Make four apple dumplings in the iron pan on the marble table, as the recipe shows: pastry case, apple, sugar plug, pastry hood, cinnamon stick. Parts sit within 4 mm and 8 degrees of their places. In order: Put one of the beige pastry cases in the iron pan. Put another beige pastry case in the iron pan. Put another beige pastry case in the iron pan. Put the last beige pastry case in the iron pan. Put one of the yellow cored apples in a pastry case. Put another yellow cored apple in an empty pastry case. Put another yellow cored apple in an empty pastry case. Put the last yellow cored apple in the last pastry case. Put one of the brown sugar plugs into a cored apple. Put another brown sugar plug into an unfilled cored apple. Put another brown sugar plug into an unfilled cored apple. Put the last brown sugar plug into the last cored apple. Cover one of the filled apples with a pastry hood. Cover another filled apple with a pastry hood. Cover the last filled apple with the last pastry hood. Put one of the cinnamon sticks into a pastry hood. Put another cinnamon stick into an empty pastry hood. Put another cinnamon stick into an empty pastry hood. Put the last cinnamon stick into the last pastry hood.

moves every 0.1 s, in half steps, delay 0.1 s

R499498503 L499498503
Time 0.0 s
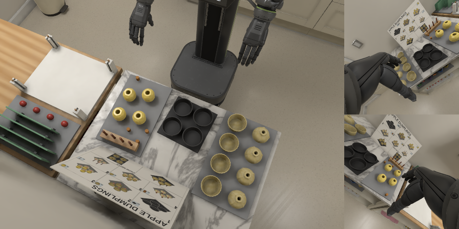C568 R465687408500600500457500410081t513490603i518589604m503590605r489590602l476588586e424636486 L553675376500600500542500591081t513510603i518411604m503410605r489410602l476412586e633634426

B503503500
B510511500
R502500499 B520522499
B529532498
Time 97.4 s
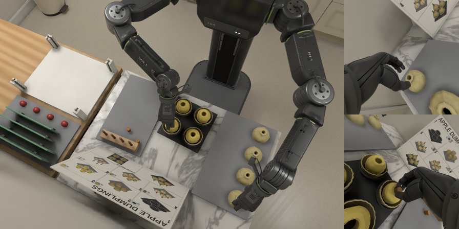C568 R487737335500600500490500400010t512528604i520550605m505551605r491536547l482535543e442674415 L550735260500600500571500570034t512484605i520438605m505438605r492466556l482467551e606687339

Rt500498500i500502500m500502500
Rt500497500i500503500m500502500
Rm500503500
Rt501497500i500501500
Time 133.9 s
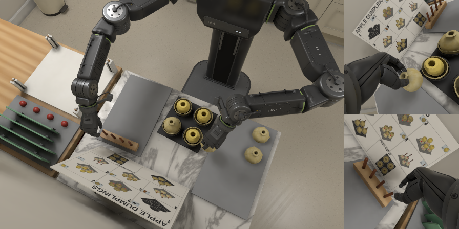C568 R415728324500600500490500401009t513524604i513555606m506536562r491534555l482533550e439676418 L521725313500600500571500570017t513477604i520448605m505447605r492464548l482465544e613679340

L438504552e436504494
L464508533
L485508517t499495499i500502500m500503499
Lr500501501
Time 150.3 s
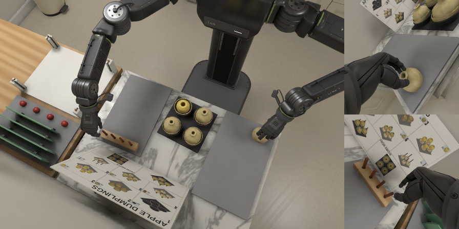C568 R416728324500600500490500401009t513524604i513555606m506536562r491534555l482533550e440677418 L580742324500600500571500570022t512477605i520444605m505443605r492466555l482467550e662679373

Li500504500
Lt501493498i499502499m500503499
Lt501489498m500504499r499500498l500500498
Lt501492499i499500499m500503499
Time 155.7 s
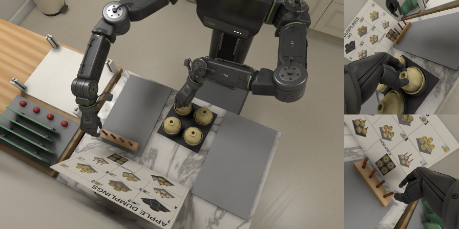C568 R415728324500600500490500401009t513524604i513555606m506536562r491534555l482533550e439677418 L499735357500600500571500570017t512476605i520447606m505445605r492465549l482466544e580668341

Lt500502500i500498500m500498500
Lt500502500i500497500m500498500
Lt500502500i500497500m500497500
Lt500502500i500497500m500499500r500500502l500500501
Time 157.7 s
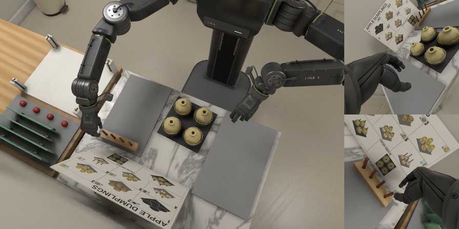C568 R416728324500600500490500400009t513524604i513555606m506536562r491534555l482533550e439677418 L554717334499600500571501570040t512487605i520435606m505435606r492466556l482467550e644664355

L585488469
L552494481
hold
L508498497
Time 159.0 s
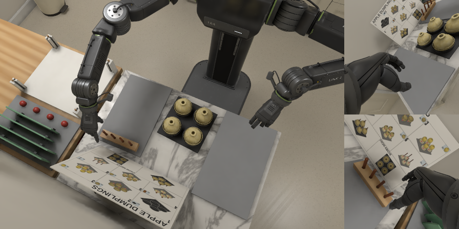C568 R416728324500600500490500401051t512497605i512584605m506536562r491534555l482533550e440677418 L568715329500600500571500570040t512487605i520435606m505435606r492466556l482467550e657671366

hold
hold
R501508502t500507501i500498501
R502516503t501510498i500492501
R502516503t501513493i500489497
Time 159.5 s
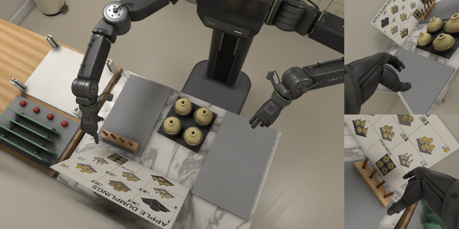C568 R416728324500600500490500401058t512492604i513588604m506536562r491534555l482533550e440677418 L568715329500600500571500570040t512487605i520435606m505435606r492466556l482467550e657671366

Rt500512487i500488491
Rt500510489i500492488
Rt500511493i500492489
Rt501510497i501490494
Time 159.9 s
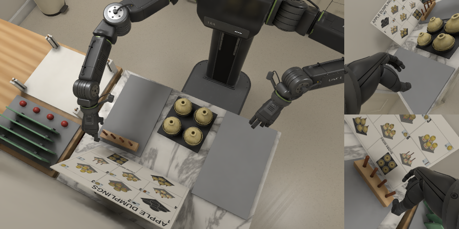C568 R416731324500600500490500401033t513508593i513572597m506536562r491534555l482533550e440678418 L568715329500600500571500570040t512487605i520435606m505435606r492466556l482467550e657671366

Rt501510499i501490497
Rt501509500i501491500
Ri501495500
Ri501495500
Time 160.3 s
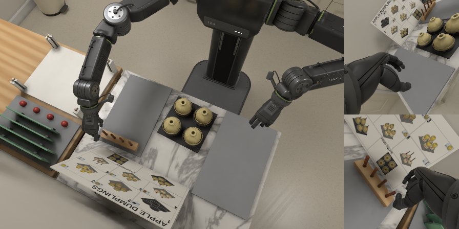C568 R416731324500600500490500401016t514520591i514561592m506536562r491534555l482533550e440678418 L568715329500600500571500570040t512487605i520435606m505435606r492466556l482467550e657671366

Rt499494499i500497499
Rt500497499i501494498m500500498r500500498l500500498
Rt501500500i500499500m499500501r500499500l500499500
Rt501503500r500500501
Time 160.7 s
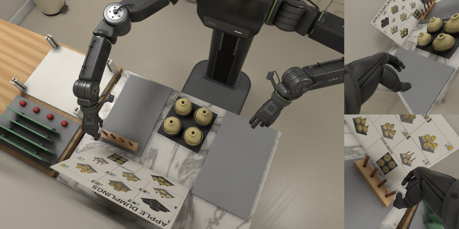C568 R416731324500600500490500401013t514520590i515555591m506536561r491534555l482533550e440678418 L568715329500600500571500570040t512487605i520435606m505435606r492466556l482467550e657671366

Rt499500500i500500501r500500501l500500501
R503510505t500502499i501497499m500501499r500500499l500501499
R504526509t500501500i500499500m500501500r501500500l500501500
R504536509i499501500r500500501
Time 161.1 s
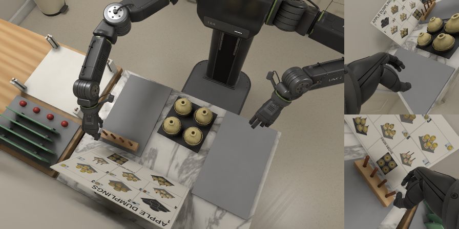C568 R416731324500600500490500401011t514522590i515554591m505536562r492534555l482533550e440678418 L568715329500600500571500570040t512487605i520435606m505435606r492466556l482467550e657671366

R503536508r500500501l500500501
R502528503
R502520503
R501512502
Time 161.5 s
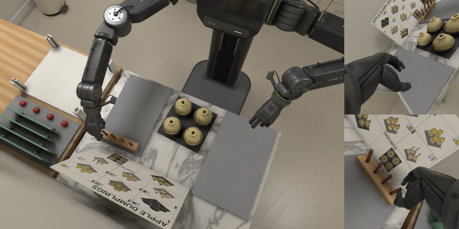C568 R416737325500600500490500401010t514523590i514555591m505537562r492534556l482533550e439681419 L568715329500600500571500570040t512487605i520435606m505435606r492466556l482467550e657671366

hold
R502504503t500505500i500495500
R502502503
Ri501495500
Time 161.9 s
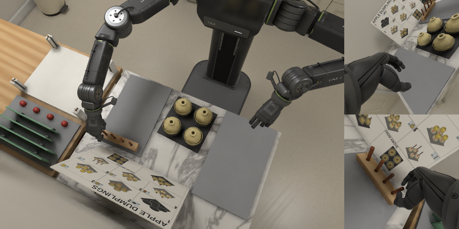C568 R416739325500600500490500400009t514524590i515554591m505537562r492534556l482533550e439682418 L568715329500600500571500570040t512487605i520435606m505435606r492466556l482467550e657671366

Ri501495500
Rt500501500i501495500
Rt500501500i500495500
Rt500498500i500499500
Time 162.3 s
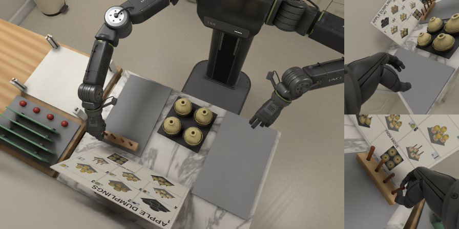C568 R416739325500600500490500401002t514528590i516548592m505537562r492534556l482533550e439682419 L568715329500600500571500570040t512487605i520435606m505435606r492466556l482467550e657671366

Rt500501499i500498499m500500499r500500499l501500499
R501486502t501504498i501497498m500500497r500500497l501500498
R501466502
R502440503t501505498i501496498m500500497l500500498e497466502 Le499498498
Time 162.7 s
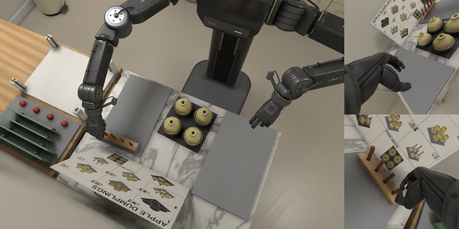C568 R416739325500600500490500401001t514528590i516546592m505537561r492534555l482533549e439682419 L568715329500600500571500570040t512487605i520435606m505435606r492466556l482467550e657671366

R508418505t500504499m500500497r500500498l500500498e494454506
R530410509i500496498r500500498l500500498e488448515
R559412514m500500497r500500498l500500498e486440526
R590430518r500500498l500500498e486444533
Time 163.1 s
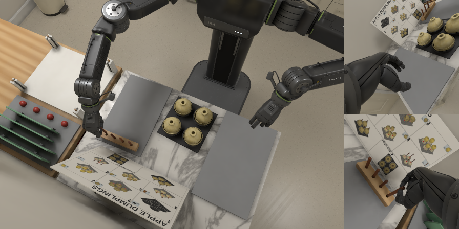C568 R418727325500600500490500401000t514529590i516546592m505537557r492533552l482533547e438675421 L568715329500600500571500570040t512487605i520435606m505435606r492466556l482467550e657671366

R611454523
R626478525
R629492526m500500499r500501499l500501499
R632498526
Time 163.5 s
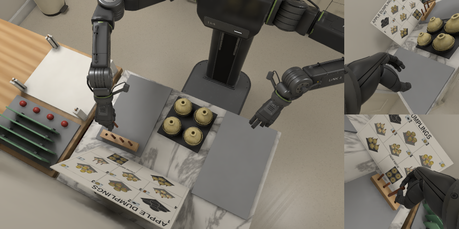C568 R435718329499600500490499401000t514529590i516546592m505537555r492533550l482533545e435666427 L568715329500600500571500570040t512487605i520435606m505435606r492466556l482467550e657671366

R632498526e508472495
R633498525
R633500525r500501499
R633500525
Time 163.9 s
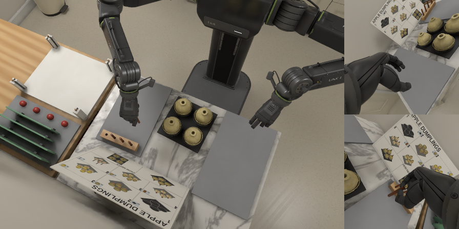C568 R457717332499600499490499401000t514529590i516546592m505537554r492534549l482534544e436661427 L568715329500600500571500570040t512487605i520435606m505435606r492466556l482467550e657671366

R631500525
R631500525e530480459
R629500526e538480452
R630498527e544480447
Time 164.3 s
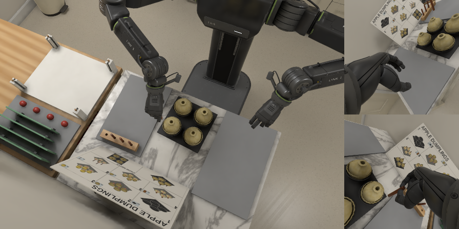C568 R480718336499600500490500401000t514529590i516546592m505537554r492535548l482534544e440658421 L568715329500600500571500570040t512487605i520435606m505435606r492466556l482467550e657671366

R632498526e548482445
R629498526
R626500525
R612502522
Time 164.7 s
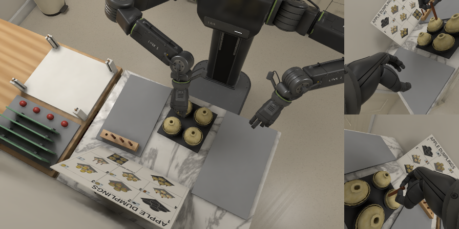C568 R502717340499600500490500401000t514529590i516546592m505537554r492535548l482534544e448655412 L568715328500600500571500570040t512487605i520435606m505435606r492466556l482467550e657671366

R591506519
R559508514
R530508509
R509506503
